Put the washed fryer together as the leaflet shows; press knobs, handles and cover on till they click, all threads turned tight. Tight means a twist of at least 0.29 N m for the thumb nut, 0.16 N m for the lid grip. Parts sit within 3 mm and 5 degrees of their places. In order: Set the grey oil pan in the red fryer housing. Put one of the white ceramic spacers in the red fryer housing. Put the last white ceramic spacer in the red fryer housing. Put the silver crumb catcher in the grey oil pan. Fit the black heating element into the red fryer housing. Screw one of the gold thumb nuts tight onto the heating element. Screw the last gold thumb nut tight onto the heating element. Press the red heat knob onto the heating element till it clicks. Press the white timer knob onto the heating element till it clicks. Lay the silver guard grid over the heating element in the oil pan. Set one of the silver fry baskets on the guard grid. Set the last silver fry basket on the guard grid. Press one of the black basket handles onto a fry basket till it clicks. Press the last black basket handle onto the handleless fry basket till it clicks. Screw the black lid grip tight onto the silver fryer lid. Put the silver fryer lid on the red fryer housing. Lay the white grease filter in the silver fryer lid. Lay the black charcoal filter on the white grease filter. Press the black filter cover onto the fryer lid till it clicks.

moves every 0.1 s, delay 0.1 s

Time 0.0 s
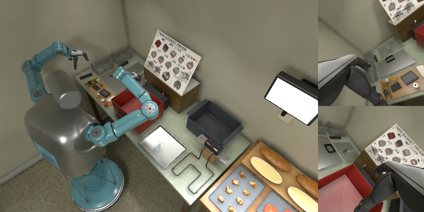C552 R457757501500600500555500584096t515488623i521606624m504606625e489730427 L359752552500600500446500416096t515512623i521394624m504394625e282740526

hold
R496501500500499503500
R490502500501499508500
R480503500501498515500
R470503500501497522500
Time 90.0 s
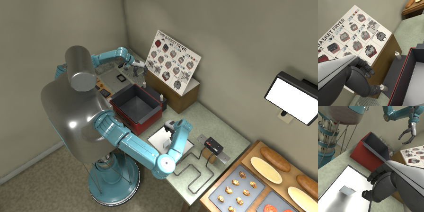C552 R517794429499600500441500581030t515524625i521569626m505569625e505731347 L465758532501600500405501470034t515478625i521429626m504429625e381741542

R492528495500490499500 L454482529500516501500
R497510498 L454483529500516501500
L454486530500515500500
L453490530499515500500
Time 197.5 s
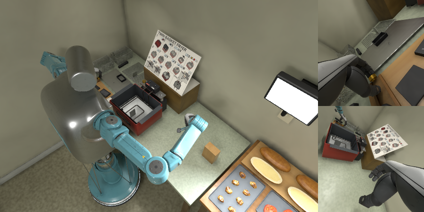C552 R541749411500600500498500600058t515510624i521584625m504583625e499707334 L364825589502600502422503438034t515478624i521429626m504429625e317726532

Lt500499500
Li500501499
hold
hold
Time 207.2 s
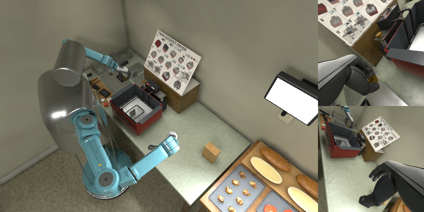C552 R512749381500600501530499595058t515510624i521584625m504583625e452707321 L435795556501600496406499465020t515471624i521436625m504436625e341726566

B494529439
B495525449
B496519461
B497512474
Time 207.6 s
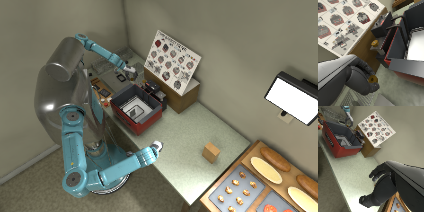C552 R494749370500600501546499589058t515510624i521584625m504583625e422707321 L447795555500600495402499481020t515471624i521436625m504436625e358726582

B498505488
hold
Lt500487496m500504499
hold
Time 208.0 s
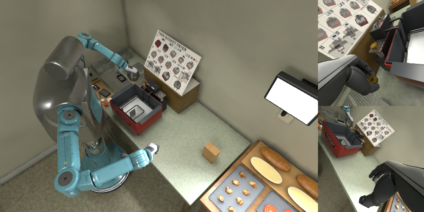C552 R490749367500600501549499587058t515510624i521584625m504583625e414707322 L450795554500600495401500485020t515471624i521436625m504436625e363726586

hold
hold
hold
L503492498
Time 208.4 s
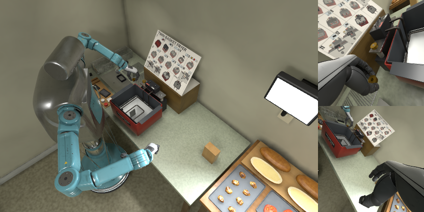C552 R490749367500600501549500587058t515510624i521584625m504583625e414707322 L450795554500600495401500485020t514471624i521436625m504436625e363726586

L506483495
L512472489
L518463484
L524458480499499500500
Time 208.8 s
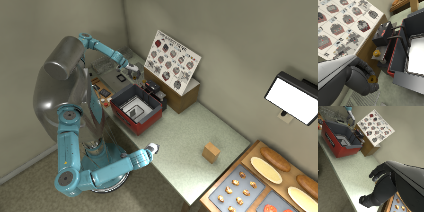C552 R490749367500600501549500587058t515510624i521584625m504583625e414707322 L453786551500600495401500485020t514471624i521436625m504436625e365727586

L527460478t502485496i500511497
L530465475499499500500t502483495i500512496m501506498
L532470472t502481494i499513495
L536478469t502480494i499514495m500507497
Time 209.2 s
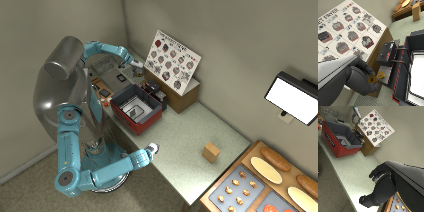C552 R490749367500600500549500587058t515510624i521584625m504583625e414707322 L465770541500600494401499483019t514471624i522436625m504436625e379739581

L539485467499499500500
L540493466
L540497465499499499500t502484495i499511496m501505498
L540500465499498499500t502486496i499510497m501504498
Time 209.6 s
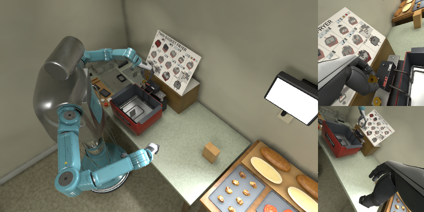C552 R490749367500600500549500587058t515510624i521584625m504583625e414707322 L481765527500600493402499482019t514470624i522436625m503437625e403746570

L540501465t502484495i498511496m501505498
L540504466t502481494i498513496m500506498
L538509468499499499500t503480494
L529524476
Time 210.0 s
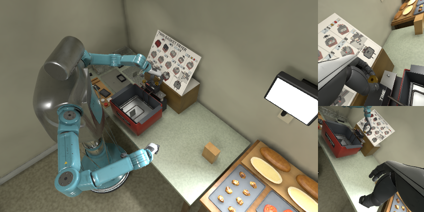C552 R490749367500600500549500587058t515510624i521584625m504583625e414707322 L498766512500600492402499481019t515471624i521436625m504436625e420747555

L518535485
L508528494
L502511499
Lt501484495i500513496m501505498
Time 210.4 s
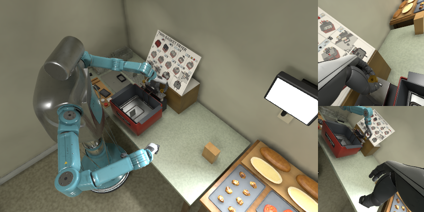C552 R490749367500600501549500587058t515510624i521584625m504583625e414707322 L505776506501600491402499480019t515470624i521436625m503436625e424750546

Lt501487497i500511497m501504499
L500500500501500500500m501504498
L500500498505500501500i499510497
L500500497508500501500t501486496e508493496
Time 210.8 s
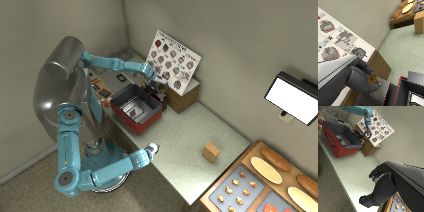C552 R490749367500600501549500587058t515510624i521584625m504583625e414707322 L505777506501600493402499480020t515471625i521436625m504437625e424751546

L500504498506500501500
L500509500503500500500
L500513500
L500514500
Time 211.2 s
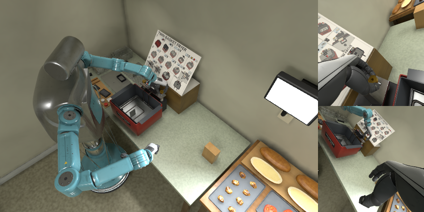C552 R490749367500600501549500587058t515510624i521584625m504583625e414707322 L505779506500600500402500480020t515471625i521436625m504436624e425749545

L500513500
L499511500
L499507500
hold
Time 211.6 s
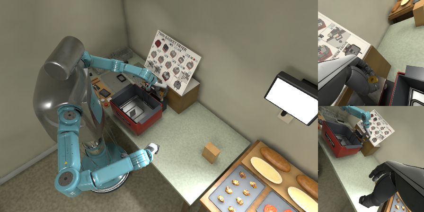C552 R490749367500600501549500587058t515510624i521584625m504583625e414707322 L505784506500600500402500480020t515471624i521436625m504436625e424752545

L500501500t501485496i499511497
Lt502484495i499512496m500506498
L500501500500501500500t502481494i499514496m500507498
L500501500500508500500t502484495i499512496m500506498
L500501501500516500500t502486496i500511497m501505498
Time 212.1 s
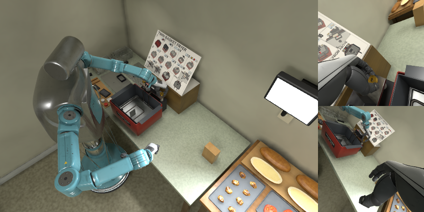C552 R490749367500600501549500587058t515510624i521584625m504583625e414707322 L505784506500600500402500480019t514470624i521436625m504436625e424752545

L500501501500526500500t502484495i499512496m501505498
L500501501500534500500t501482494i499513496m501506498
L500501501500538500500t501480493i499514495
L500501501500537500500
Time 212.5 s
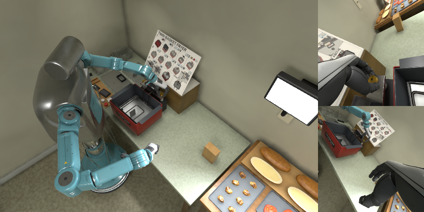C552 R490749367500600501549499587058t515510624i521584625m504583625e414707322 L505784506500600500401500515019t516471624i521436625m504437625e422750550

L500500501500530500500
L500500500500521500500
L501500500500511500500
Lt500483495i499512497
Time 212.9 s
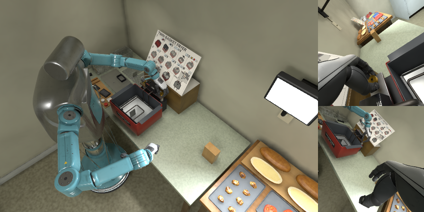C552 R490749367500600501549500587058t515510624i521584625m504583625e414707322 L505784506500600500416500555019t516470624i522436625m504437625e423746553

Lt500481494i499513496
hold
Lt500485496i499510497m500504498
Lt500495499i499503499m500501499
L500501500500497500500t500501500i500499500m500499500
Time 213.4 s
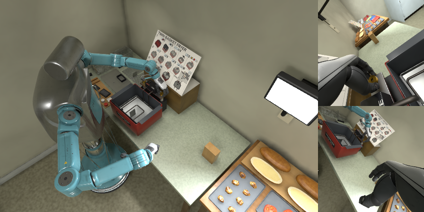C552 R490749367500600501549500587058t515510624i521584625m504583625e414707322 L505784506500600500418500558019t516471624i522436625m504437625e423746553

L500501500500491500500t500501500i500498500m500498500
L500501500500483500500t500501500i500498500m500498500
L500501500500469500500t500502500i500498500m500497500
L500501500500457500500i500498500
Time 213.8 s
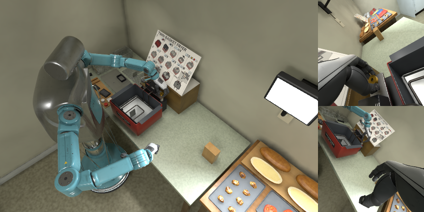C552 R490749367500600501549500587058t515510624i521584625m504583625e414707322 L505784506500600500409500541024t515473625i522434625m504435625e422747553

L501500499500451500500
L502499499500451500500i500499500m500499500
L501499500501454500500e514505471
L500500500501460500500
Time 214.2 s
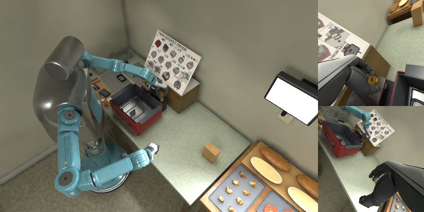C552 R490749367500600501549500587058t515510624i521584625m504583625e414707322 L505785506500600499403500474027t515475624i522432625m504433625e424752545

L500499500501470500500i499500500m500499500
L500500500500480500500
L500500500500489500500
hold
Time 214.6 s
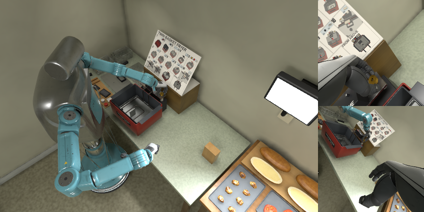C552 R490749367500600501549500587058t515510624i521584625m504583625e414707322 L505784506500600500421500439028t515475624i521432625m504432625e428752535

hold
hold
L507500493
L513501489
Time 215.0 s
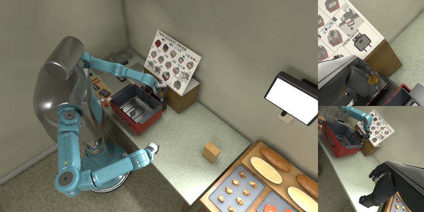C552 R490749367500600501549500587058t515510624i521584625m504583625e414707322 L506784506500600500422500437028t515475624i521432625m504432625e429752534

L515500498
L511500510
L501500511
L492500505
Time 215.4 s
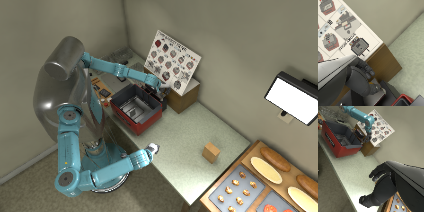C552 R490749367500600501549500587058t515510624i521584625m504583625e414707322 L511785506500600500422500437030t517476625i521432625m504432625e431750531

L489500507t497498499
L489501511t495498499
L494501515t493497499
L497501515
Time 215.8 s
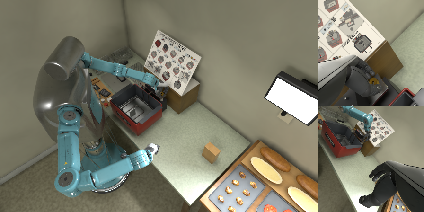C552 R490749367500600501549499587058t515510624i521584625m504583625e414707322 L507784508500600500422500438033t519480625i521432625m504432625e429752534

L490501508t493491499
L481500498t497489498e491505510
L488500485t500493499
L502500478t503500500
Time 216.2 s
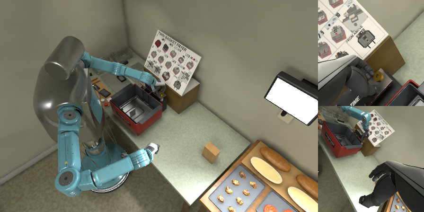C552 R490749368500600501549500587058t515510624i521584625m504583625e414707322 L502784510500600500422500437026t512473624i521432625m504432625e426753538

L515500477
L520500481t502503501
L519500498i501504499m501502500
L515500514i500501500m501504500
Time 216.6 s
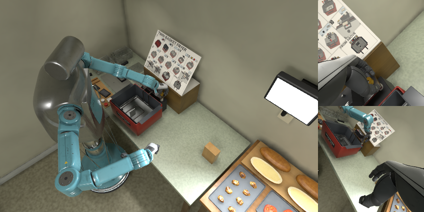C552 R490749367500600501549500587058t515510624i521584625m504583625e414707322 L508785502500600500422500437028t515474624i521432626m504430625e430751531

L504500515m500501500
L493500507i500499500
L489500507
L490501512t496498499
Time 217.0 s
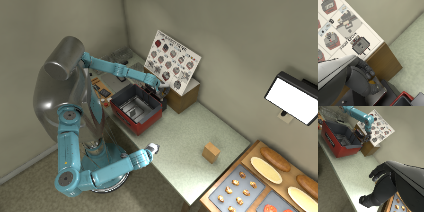C552 R490749367500600501549500587058t515510624i521584625m504583625e414707322 L509784506500600500422500438029t519476625i521432625m504432625e431751532

L494501515t495497499
L497501515t494495499
L490500508t494491498
L482500498t497489498
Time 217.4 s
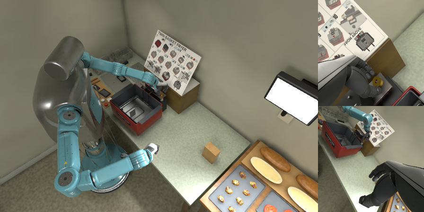C552 R490749367500600501549499587058t515510624i521584625m504583625e414707322 L506785511500600500422500437034t514481625i521432625m504432625e428752536

L488500485e499503498
L502500478t502500501
L515500477t502502501i500501500
L520500481t502503501
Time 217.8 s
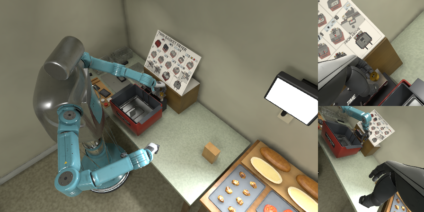C552 R490749368500600501549500587058t515510624i521584625m504583625e414707322 L504785506500600500422500437028t513473624i521427626m504431625e427753536

L519500497i500504499
L515500514i500501500
L504500516
L494500508
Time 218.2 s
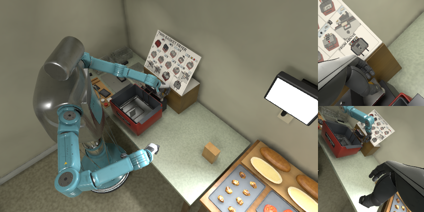C552 R490749367500600501549500587058t515510624i521584625m504583625e414707322 L510785506500600500422500437029t516476625i521432625m504431625e431750531

L489500507
L489501511t496498500
L494501515t494497499
L498501515t493495499
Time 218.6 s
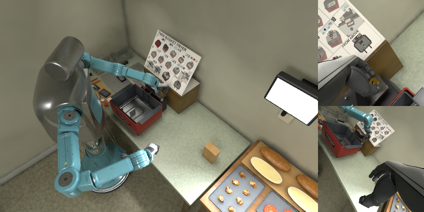C552 R490749367500600501549499587058t515510624i521584625m504583625e414707322 L507785508500600500422500438033t519480625i521432625m504432625e429752534

L490501508t493491498
L481500498t496488498
L488500485t500493499
L502500478t502500500e508496486
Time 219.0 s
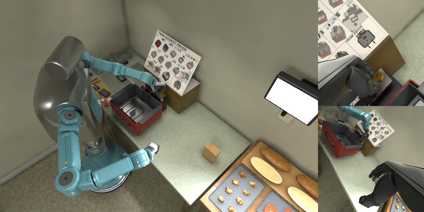C552 R490749368500600501549500587058t515510624i521584625m504583625e414707322 L502785510500600500422500437026t512473624i521432625m504432625e426754538

L515500477t503503501
L519500479i500505499
L513500486i500504499
Li500501500m501504499
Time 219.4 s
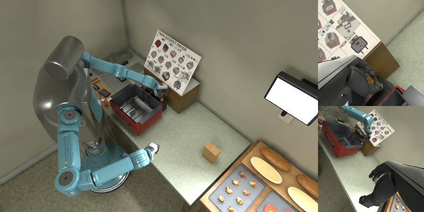C552 R490749367500600501549500587058t515510624i521584625m504583625e414707322 L507785502500600500422500437029t515474624i521432625m503430626e430751531

hold
Lm501500500
hold
hold
L506500511m499500500
